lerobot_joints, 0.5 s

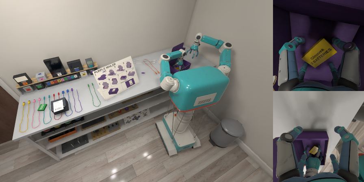R joints 99 65 -73 87 -70 96 67, 511 -262 152, -5 11 -99, -93 36 8, 107, tips 0 -60 123, 60 0 124, 0 60 124, -61 0 124. L joints 103 7 -80 61 98 -85 -28, 467 -89 17, -1 1 -100, 21 98 1, 94, tips 0 54 123, 53 0 123, 0 -54 123, -53 0 123. Torso joints 299. Base. Camera -615 736 973, 66 -19 -73, -28 -96 0
{"right_j1.pos": 98.9, "right_j2.pos": 65.0, "right_j3.pos": -72.5, "right_j4.pos": 87.4, "right_j5.pos": -69.6, "right_j6.pos": 95.7, "right_j7.pos": 67.0, "right_grip.pos": 85, "right_thumb_x.pos": 0.0, "right_thumb_y.pos": -60.2, "right_thumb_z.pos": 123.2, "right_index_x.pos": 60.5, "right_index_y.pos": 0.0, "right_index_z.pos": 123.7, "right_middle_x.pos": 0.0, "right_middle_y.pos": 60.2, "right_middle_z.pos": 123.6, "right_ring_x.pos": -61.2, "right_ring_y.pos": 0.0, "right_ring_z.pos": 123.5, "left_j1.pos": 103.5, "left_j2.pos": 7.5, "left_j3.pos": -80.5, "left_j4.pos": 61.0, "left_j5.pos": 98.4, "left_j6.pos": -85.2, "left_j7.pos": -28.3, "left_grip.pos": 75, "left_thumb_x.pos": 0.0, "left_thumb_y.pos": 53.9, "left_thumb_z.pos": 123.1, "left_index_x.pos": 53.2, "left_index_y.pos": 0.0, "left_index_z.pos": 123.3, "left_middle_x.pos": 0.0, "left_middle_y.pos": -53.8, "left_middle_z.pos": 122.9, "left_ring_x.pos": -52.9, "left_ring_y.pos": 0.0, "left_ring_z.pos": 123.0, "t1.pos": 298.7, "forward.pos": 0.0, "left.pos": 0.0, "turn_left.pos": 0.0}

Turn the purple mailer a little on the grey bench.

{"right_j1.pos": 99.2, "right_j2.pos": 65.0, "right_j3.pos": -72.4, "right_j4.pos": 87.3, "right_j5.pos": -69.5, "right_j6.pos": 96.0, "right_j7.pos": 67.0, "right_grip.pos": 76, "right_thumb_x.pos": 0.0, "right_thumb_y.pos": -55.2, "right_thumb_z.pos": 123.2, "right_index_x.pos": 54.8, "right_index_y.pos": 0.0, "right_index_z.pos": 123.7, "right_middle_x.pos": 0.0, "right_middle_y.pos": 53.9, "right_middle_z.pos": 123.5, "right_ring_x.pos": -54.4, "right_ring_y.pos": 0.0, "right_ring_z.pos": 123.5, "left_j1.pos": 109.2, "left_j2.pos": 13.6, "left_j3.pos": -77.6, "left_j4.pos": 67.4, "left_j5.pos": 103.0, "left_j6.pos": -89.3, "left_j7.pos": -25.9, "left_grip.pos": 75, "left_thumb_x.pos": 0.0, "left_thumb_y.pos": 54.6, "left_thumb_z.pos": 123.2, "left_index_x.pos": 53.6, "left_index_y.pos": 0.0, "left_index_z.pos": 123.3, "left_middle_x.pos": 0.0, "left_middle_y.pos": -54.4, "left_middle_z.pos": 122.9, "left_ring_x.pos": -53.3, "left_ring_y.pos": 0.0, "left_ring_z.pos": 123.0, "t1.pos": 296.7, "forward.pos": 0.0, "left.pos": 0.0, "turn_left.pos": 0.0}
